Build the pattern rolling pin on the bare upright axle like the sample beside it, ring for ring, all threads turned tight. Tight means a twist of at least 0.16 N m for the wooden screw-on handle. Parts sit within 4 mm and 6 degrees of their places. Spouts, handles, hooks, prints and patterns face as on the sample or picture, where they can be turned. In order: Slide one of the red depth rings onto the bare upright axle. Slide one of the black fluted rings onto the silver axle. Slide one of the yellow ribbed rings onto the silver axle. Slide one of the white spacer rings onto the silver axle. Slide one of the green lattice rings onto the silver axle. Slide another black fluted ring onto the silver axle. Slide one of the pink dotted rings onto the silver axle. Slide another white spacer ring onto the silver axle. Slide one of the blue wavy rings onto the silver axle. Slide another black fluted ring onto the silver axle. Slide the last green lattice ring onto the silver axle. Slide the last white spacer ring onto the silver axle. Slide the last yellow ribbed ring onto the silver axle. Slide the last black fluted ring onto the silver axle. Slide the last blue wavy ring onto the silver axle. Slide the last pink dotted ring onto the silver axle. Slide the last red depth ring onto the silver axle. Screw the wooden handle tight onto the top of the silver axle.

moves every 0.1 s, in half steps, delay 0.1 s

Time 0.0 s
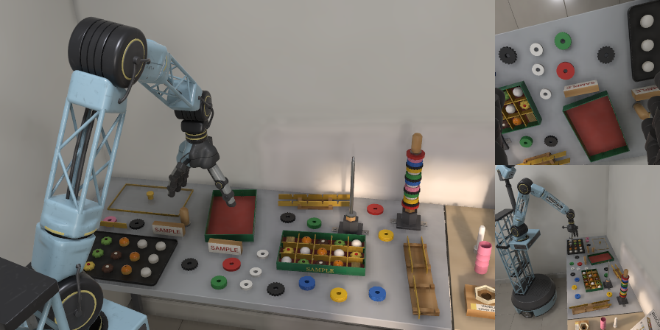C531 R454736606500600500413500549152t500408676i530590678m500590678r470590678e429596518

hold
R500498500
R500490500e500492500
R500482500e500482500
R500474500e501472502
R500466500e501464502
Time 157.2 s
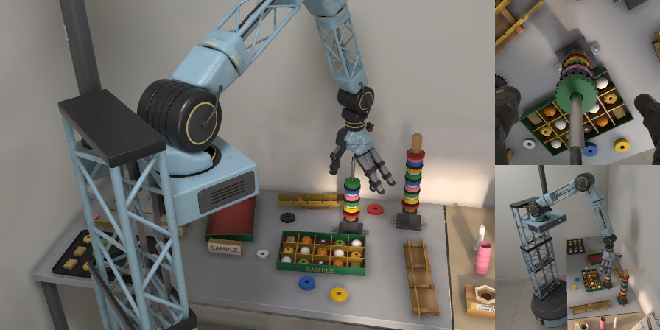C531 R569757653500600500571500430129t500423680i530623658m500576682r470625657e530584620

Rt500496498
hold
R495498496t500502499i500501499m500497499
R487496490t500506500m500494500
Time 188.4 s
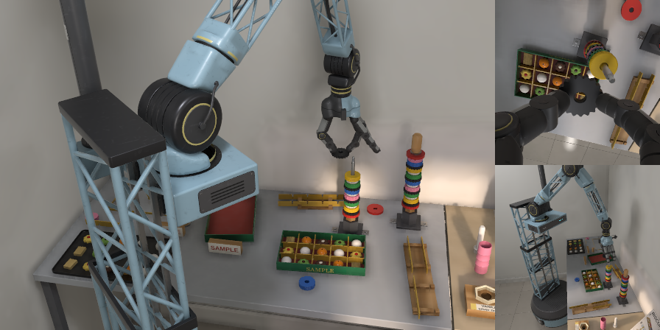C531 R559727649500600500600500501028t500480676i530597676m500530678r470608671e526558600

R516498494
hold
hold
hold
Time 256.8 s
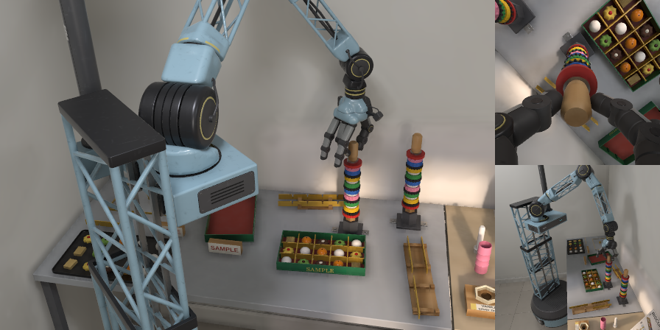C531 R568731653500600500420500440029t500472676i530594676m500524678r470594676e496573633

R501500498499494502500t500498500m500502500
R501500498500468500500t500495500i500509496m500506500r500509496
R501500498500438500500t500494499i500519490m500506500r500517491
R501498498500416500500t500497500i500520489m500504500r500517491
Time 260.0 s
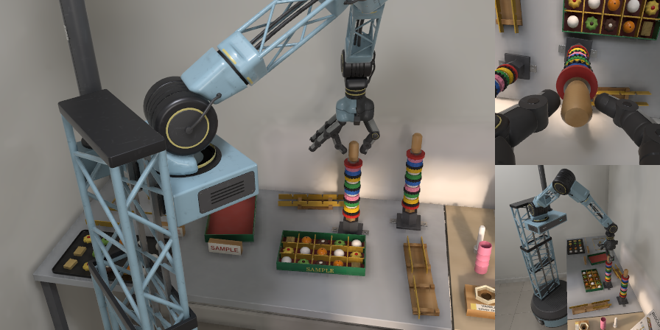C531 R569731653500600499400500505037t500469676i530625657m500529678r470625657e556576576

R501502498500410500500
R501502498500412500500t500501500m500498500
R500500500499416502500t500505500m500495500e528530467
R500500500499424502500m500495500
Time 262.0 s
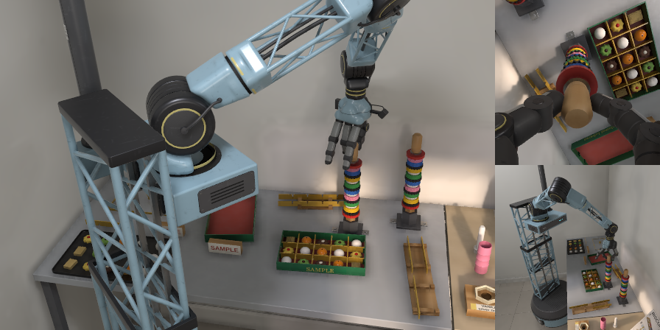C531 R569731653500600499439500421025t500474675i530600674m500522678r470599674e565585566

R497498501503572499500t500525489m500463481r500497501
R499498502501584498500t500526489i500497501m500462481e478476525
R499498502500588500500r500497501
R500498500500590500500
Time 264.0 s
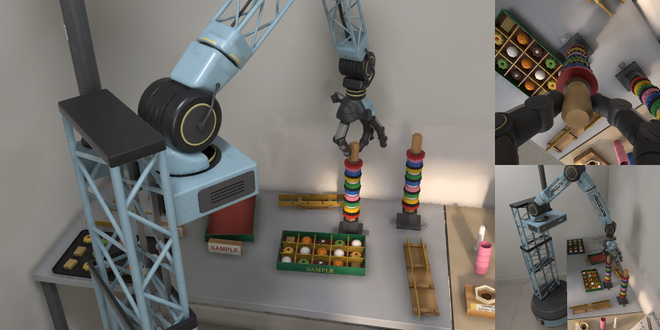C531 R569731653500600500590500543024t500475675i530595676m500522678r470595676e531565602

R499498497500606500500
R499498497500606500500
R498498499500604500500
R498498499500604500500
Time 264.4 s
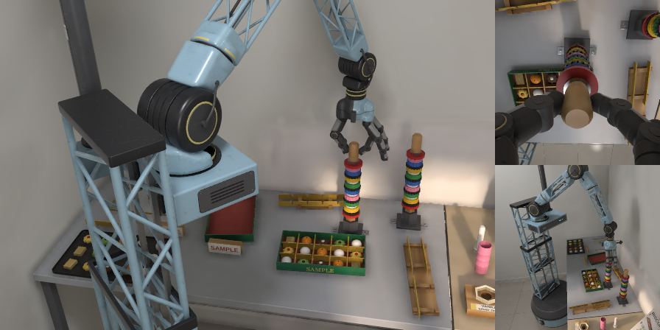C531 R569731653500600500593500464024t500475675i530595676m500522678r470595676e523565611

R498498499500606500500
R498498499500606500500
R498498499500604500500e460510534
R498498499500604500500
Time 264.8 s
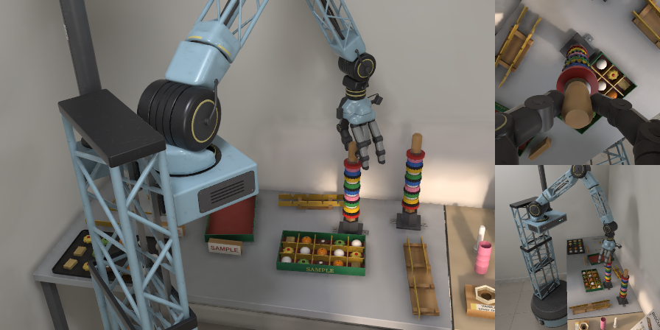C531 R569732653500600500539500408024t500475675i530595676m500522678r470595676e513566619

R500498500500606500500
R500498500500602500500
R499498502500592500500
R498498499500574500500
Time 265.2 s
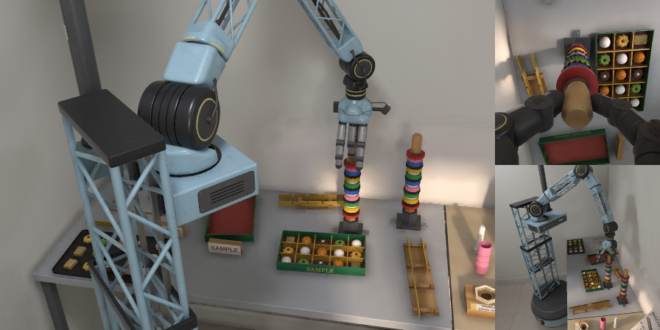C531 R569732653500600500463500407024t500475675i530595676m500522678r470595676e504570627

R498498499500540500500
R498498499500512500500
hold
hold
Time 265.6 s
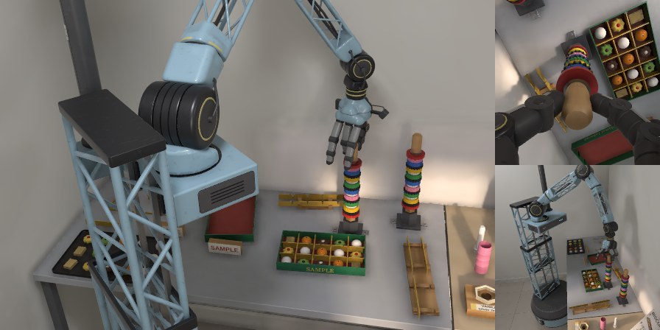C531 R569732653500600500440500420023t500475675i530595676m500522678r470595676e500572631

R497498501500502500500t500517494m500474489
Rt500504499m500493498
R497498501500504500500t500499500m500500501
Rm500501500
Rt500500499
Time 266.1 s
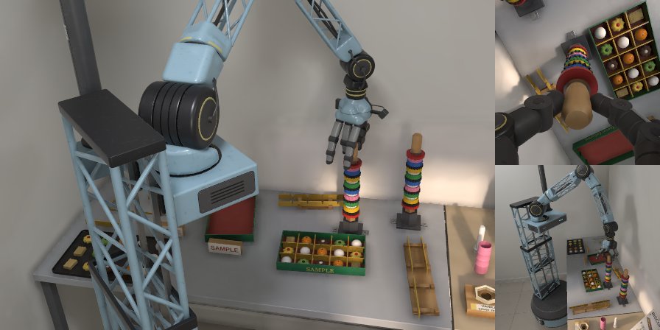C531 R569731653500600500438500421026t500474676i530595676m500523678r470595676e500572631

R498500499500498500500t500500499m500500499
R498500499500496500500t500497499i500502499m500503499r500502499
R498498499500494500500t500496500m500504499
R501498498
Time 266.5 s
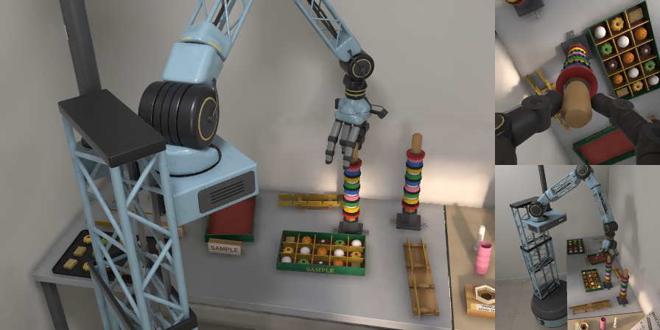C531 R568731653500600500439500421030t500472675i530595676m500525678r470595676e500572631

Rt500498500i500504498m500502500r500505498
Rt500500501i500514492r500515492
R500500500i500527482m500500501r500528482
Rt500504501m500497501
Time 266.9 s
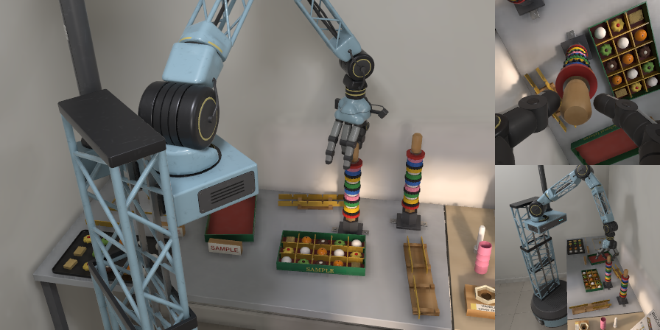C531 R569731653500600500440500420036t500469675i530601673m500528677r470601673e500572631

Rt500505500
Rt500505500m500495500
Rt500505500m500495500
Rt500499500m500494500
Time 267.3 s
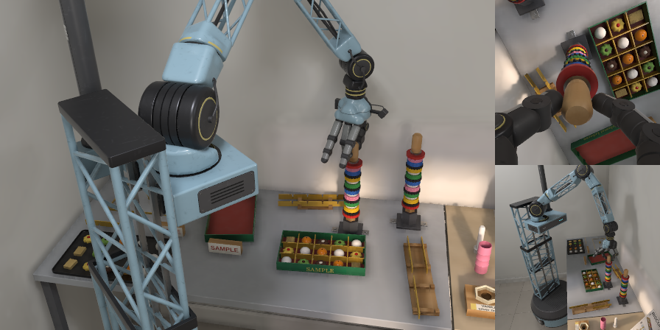C531 R569731653500600500440500420029t500473676i530624657m500525678r470625657e500572631

Rt500509497i500498502m500486495r500498501
Rt500519492i500494505m500472487r500495504
Rt500528488i500493506m500463480r500493506
Ri500492506m500464481r500492506
Rt500527488i500492506m500463481r500492506
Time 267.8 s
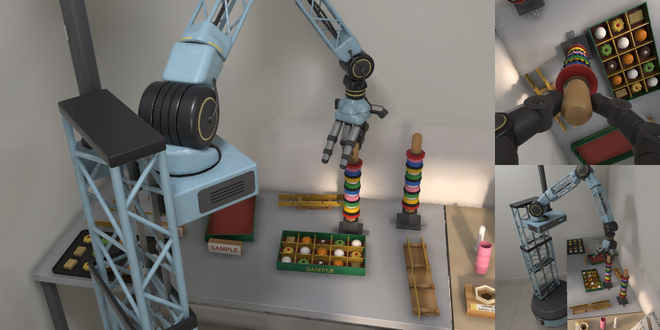C531 R568731653500600499440500420024t500474675i530618662m500522677r470619661e500572631

Rt500527489i500492506r500492506
Ri500492505r500492505
Ri500492505r500492505
Ri500492505r500492505
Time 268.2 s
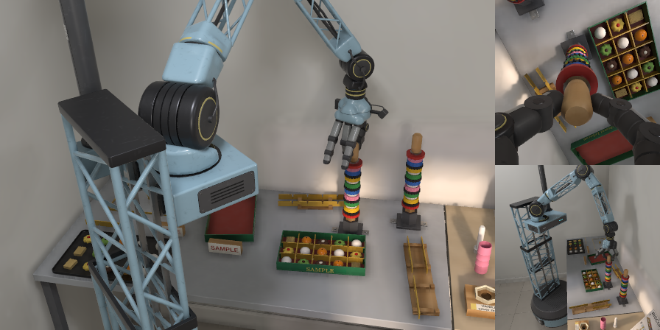C531 R568731653500600499440499420024t500475675i530609669m500522677r470609669e500572631

Ri500492505r500492505
Ri500492504r500492505
hold
R500496500i500495502
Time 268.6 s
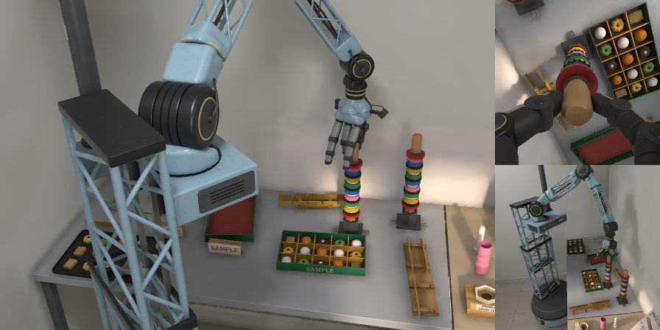C531 R568731653500600499440499420024t500475675i530599674m500522677r470600674e500572631

hold
hold
R498496499501516498500
R498496499501530498500
R500496500500522500500
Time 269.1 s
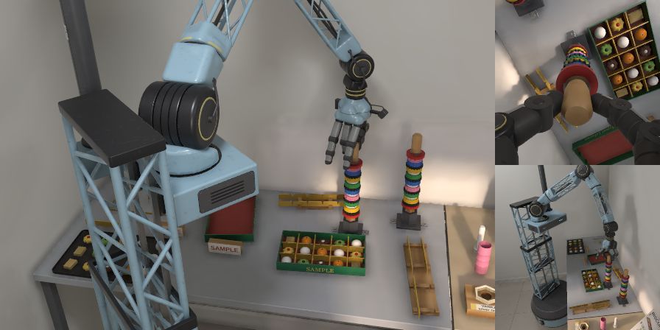C531 R569731653500600500437500423024t500475675i530596676m500522677r470598676e499572631

R501496498502510501500
hold
hold
R501496498500482500500
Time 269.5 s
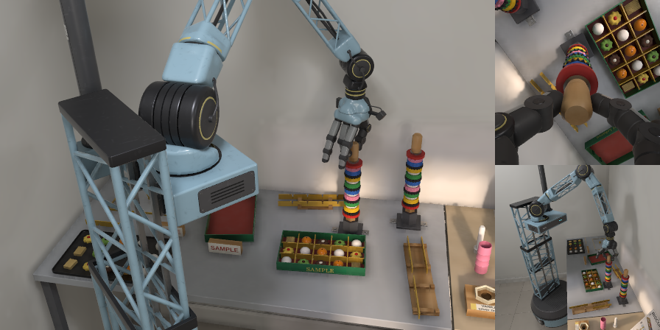C531 R568731653500600500429500429024t500475675i530596676m500522677r470598676e498572632

R501496498500464500500
R501496498500474500500
hold
hold
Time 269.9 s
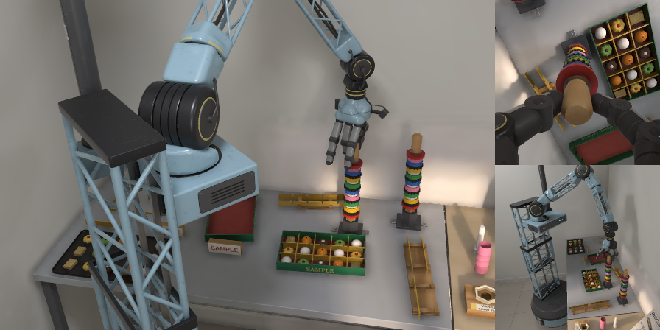C531 R569731653500600500442500418024t500475675i530596676m500522677r470598676e500571630

hold
hold
hold
R500496500501498498500
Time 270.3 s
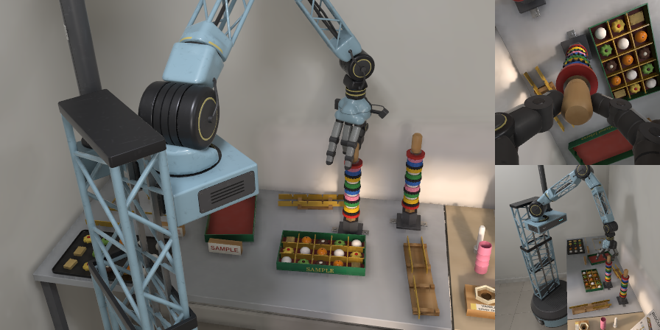C531 R569731653500600500442499418024t500475675i530596676m500522677r470598676e500571630

hold
R499496497
hold
hold
Rt500521492i500499501m500471487
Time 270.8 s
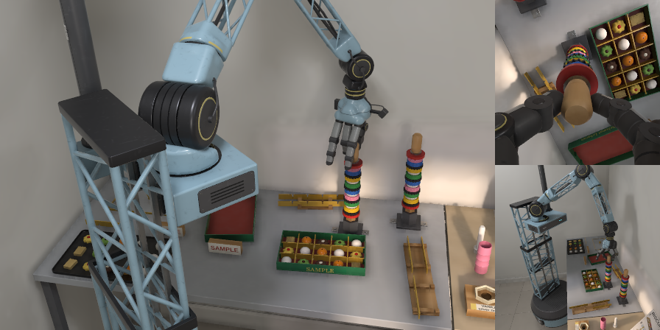C531 R568731653500600500443500418024t500475675i530596676m500522678r470598676e500571630

Rt500507498i500499500m500490497
Rt500499500i500500499m500500501
Ri500501500m500501500
Ri500501500
Rt500500499m500500499
Rt500498499m500502499
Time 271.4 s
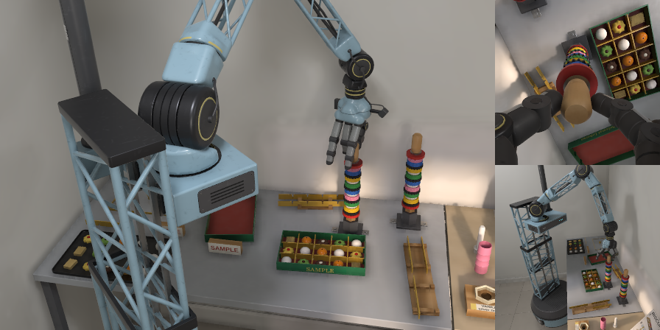C531 R568731653500600500443500418029t500472676i530596676m500524678r470598676e500571630

Rt500496499m500504499
hold
Rt500498500m500502500
R500498500t500498501i500512494m500503501r500511494
R500488500t500495501i500518489m500507501r500518488
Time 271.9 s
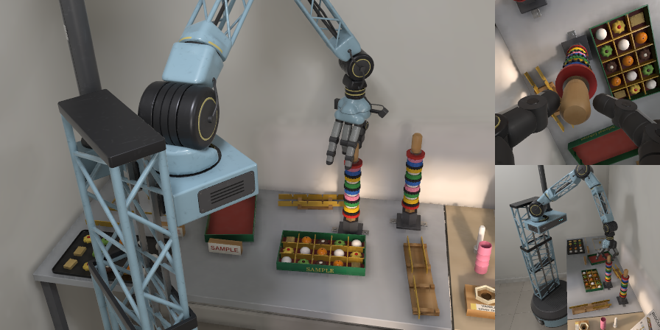C531 R568731652500600500443500418036t500469675i530596676m500527677r470598676e500571630

R503476499500498500500t500491501i500522486m500510501r500518488
R508456497500494500500t500489500i500516489m500512500r500515488
R517440492500488500500t500487500i500511491m500512500r500511491
R528432487500482500500i500506495m500509500
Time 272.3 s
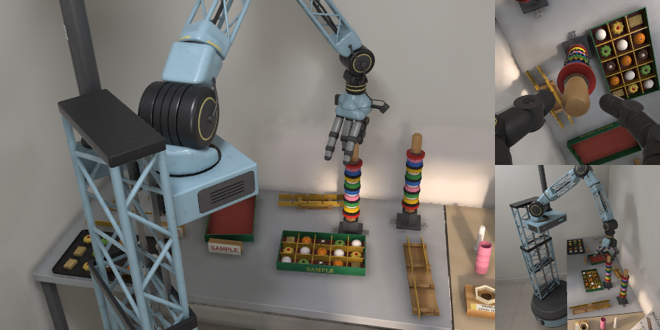C531 R569726652501600500445500417051t500462676i530618663m500536678r470617663e499568628

R542436480499478502500t500494500r500504497
R555450477499480502500i500503498r500502498
R557466476500484500500
R544482481
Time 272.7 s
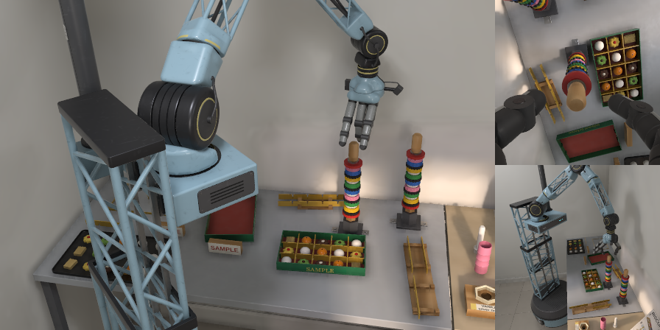C531 R578712649500600500458500409069t500453676i530624657m500545678r470624657e501561622

R527490488500498500500
R511496494
hold
R500500500
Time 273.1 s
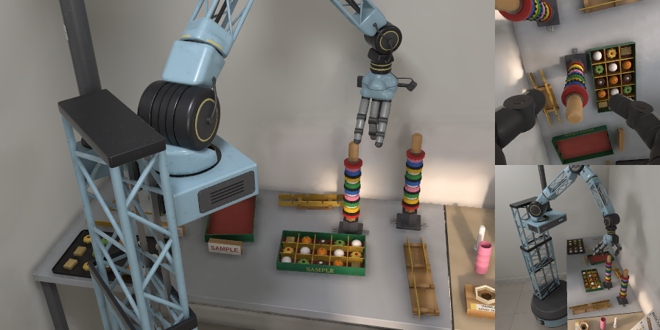C531 R584710646500600500461500408069t500453676i530624658m500545678r470624657e505561619

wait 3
R500502500
R500504500
hold
hold
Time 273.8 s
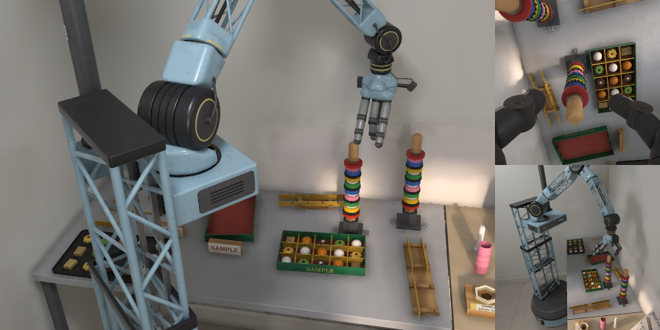C531 R585710646500600500461500408069t500453676i530624658m500545678r470624657e505561620

hold
R492502503t500504500m500496500
R481506509t500507500m500493500
R465512515t500510500m500490500
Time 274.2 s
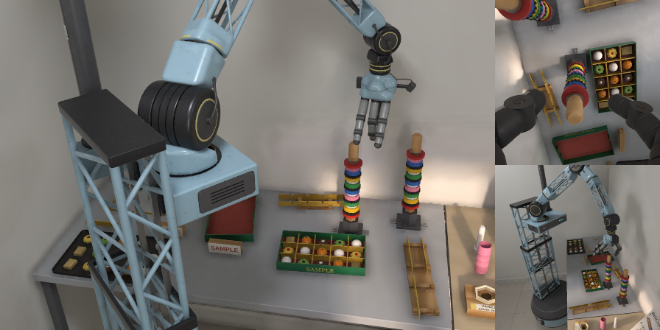C531 R583711646500600500461500408066t500454676i530624658m500544678r470624657e505561620

R454520519t500511500m500489500
R451534520t500507499i500499500m500490498r500499502
R456544519t500501500i500501499m500499500r500501500
R463552514t500502500m500499500
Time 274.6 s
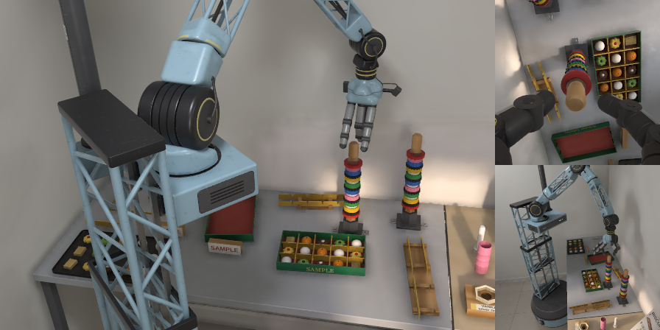C531 R574716650500600500461500408044t500464676i530621660m500532677r470625657e501561622

R473556512t500505499i500503497m500493499r500499501
R484550506t500514497i500499500m500478494r500495504
R492542503t500502500i500503497m500499500r500500499
R498528499t500502501m500502502r500502498
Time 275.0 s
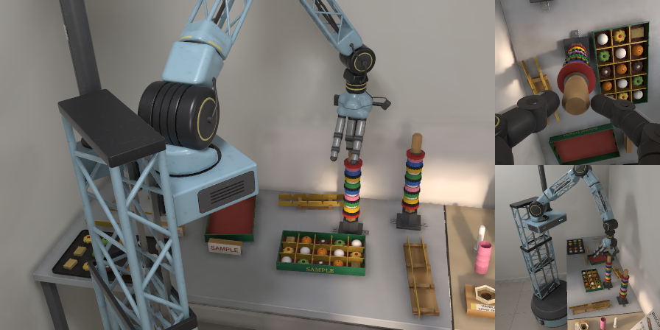C531 R569728652500600500461500408028t500470674i530618662m500521675r470621661e501567627

R500520500t500503500i500506495m500496500r500505496
Rt500514496i500501499m500477492r500501499
R500502500t500524491i500496503m500463483r500496503
Rt500504499i500502498m500496499r500502498
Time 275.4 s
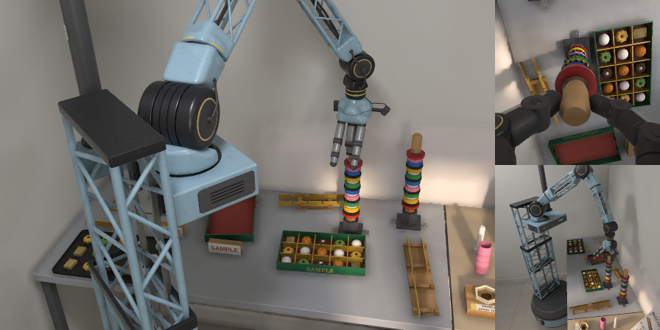C531 R569731653500600500461500408025t500472675i530621660m500521676r470621660e503570628

Rt500513496i500499501m500482494r500498501
Rt500523491i500494504m500469485r500494504
Rt500525491m500465483r500492506
Rt500525490i500492506m500465483r500492506
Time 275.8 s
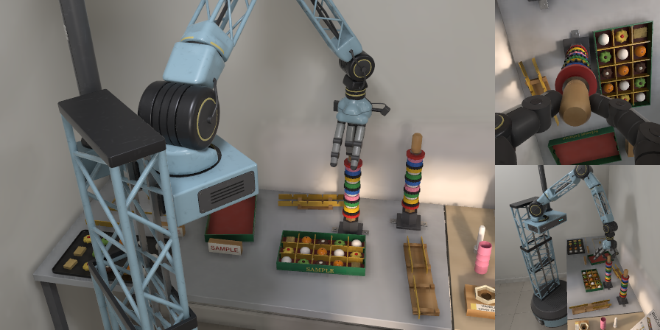C531 R569731652500600500461500408024t500473675i530616664m500521676r470616663e503570628

Ri500492505r500492505
R500498500500502500500i500492505r500492505
R500498500500516500500i500492505r500492505
R500498500500530500500i500492505r500492505
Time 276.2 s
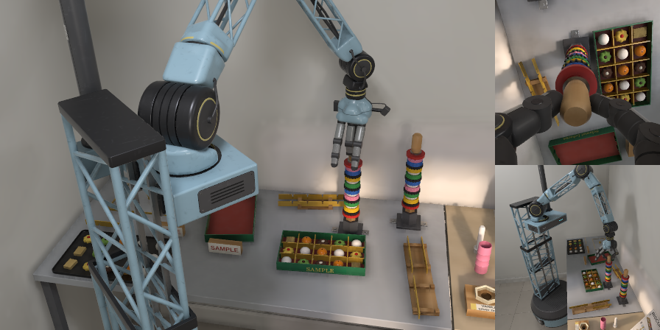C531 R569731652500600500459500409024t500474675i530607670m500521676r470607670e503570628

R498498499500536500500i500492505r500492505
R500498500503536499500i500494503r500492504
R500498500501522498500
R501498498500508500500
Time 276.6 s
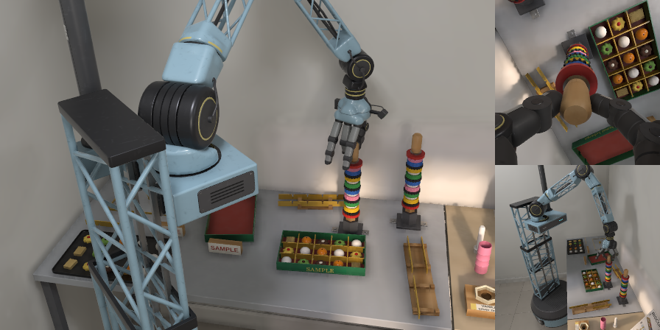C531 R568731653500600500438500422024t500474675i530598675m500521676r470598675e500571630

Ri500497501r500498501
hold
hold
R503498499500494500500
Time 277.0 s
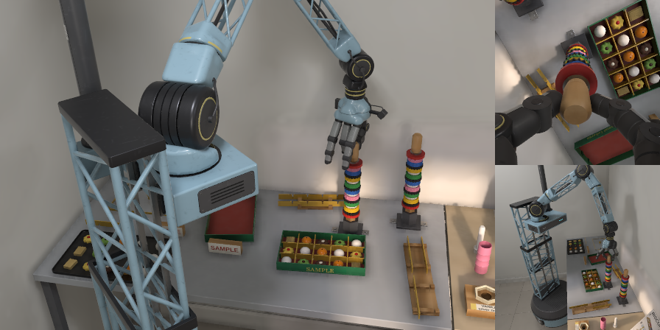C531 R568731653500600500437500422024t500474675i530596676m500521676r470595676e500572631

R503498499500488500500
R503498499501490498500
hold
Rt500519493i500498501m500471487r500498501
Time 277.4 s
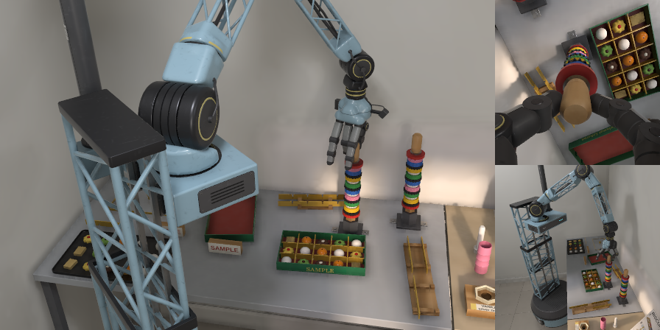C531 R569731653500600500443500418024t500474675i530595676m500521676r470595676e500571630

Rt500514496i500495502m500479492r500496502
Rt500510497i500496502m500485495r500497501
Ri500499500r500499500
Ri500501499r500501499
R499498497
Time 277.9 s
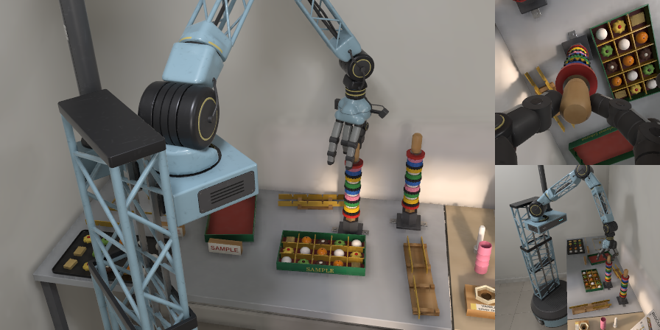C531 R569731653500600500443500418025t500473675i530592677m500521677r470592678e500571630

hold
Ri500502500r500502499
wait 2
Rt500506499m500492498r500500501
Rt500499500i500499500m500499500r500499500
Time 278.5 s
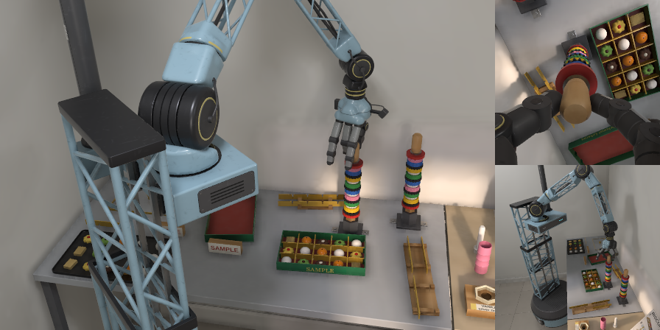C531 R569731652500600500443500418026t500472675i530594677m500521677r470595677e500571630

Rm500501500
R500500500r500499500
Rt500500499m500501500
Rt500499500
Rt500498500m500502500
Rt500497500
Rt500498500
Rt500499500i500509496m500503500r500509496
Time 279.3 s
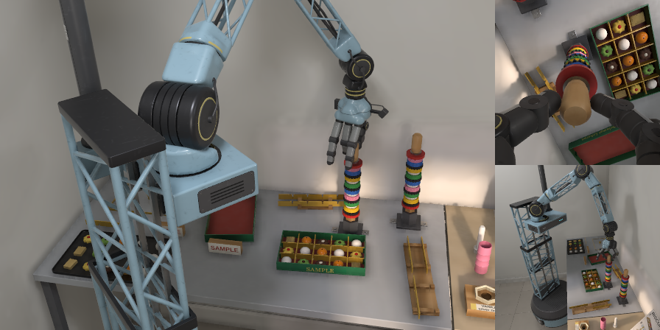C531 R569731652500600500443500418032t500469675i530593677m500524677r470593677e500571630

R500494500t500498500i500519490m500505500r500520489
R500484500t500494500i500520489m500509500r500520489
R503466497500496500500t500491500i500516489m500511500r500519488
R510446493500490500500t500488500i500513490m500512500r500513490
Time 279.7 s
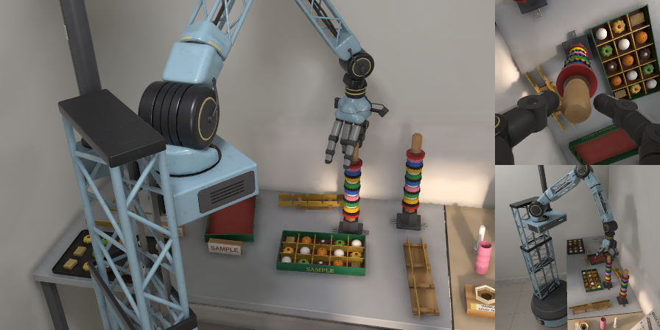C531 R569730653500600500443500418039t500467675i530609669m500529677r470609668e500570630

R523434488500484500500t500488500i500510492m500512500r500509492
R536434484499480502500i500507494
R549444479499478502500i500504497r500503497
R557458476500482500500r500503497
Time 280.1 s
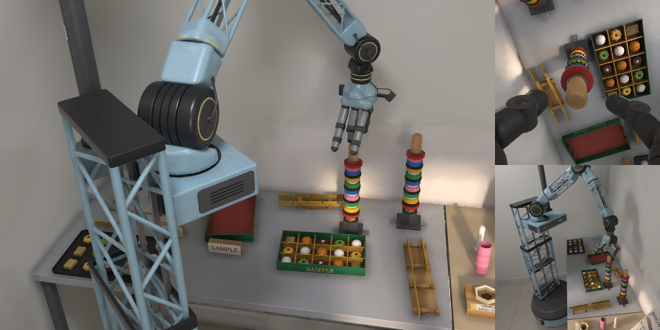C531 R573717650500600500452500412065t500455676i530623659m500543678r470619662e499562624

R550474477500490500500r500503497
R536486484500496500500r500503497
R519494491m500501501
Rr500505496
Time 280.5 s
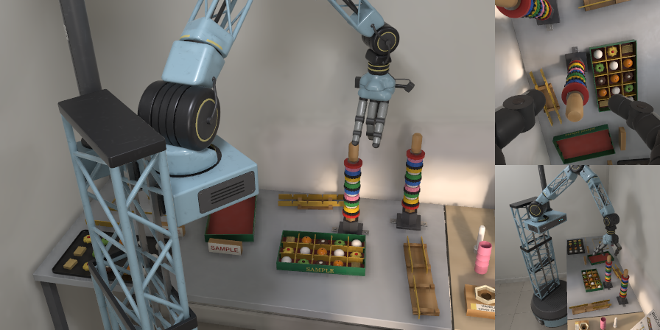C531 R584710646500600500461500408069t500453675i530625657m500544677r470616664e504560620

Rr500506495
R500500500
Rr500505496
Rr500505496
